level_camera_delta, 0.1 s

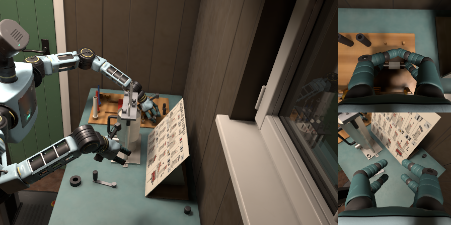R -73 791 851, 43 71 56, 79 0 -61, 28, tips 19 -22 131, 19 22 131, -19 22 131, -19 -23 131. L 65 1046 1457, 64 77 3, 5 0 -100, 0, tips 19 9 124, 19 -1 120, -19 -31 131, -19 31 131. Base. Camera 1870, 7 57 82, 99 -13 0

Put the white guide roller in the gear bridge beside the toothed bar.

R500500500500500500501i500500500m500501500r500500500 L500500500500500500543t500521507i500471511m500501500r500499500 B500500500
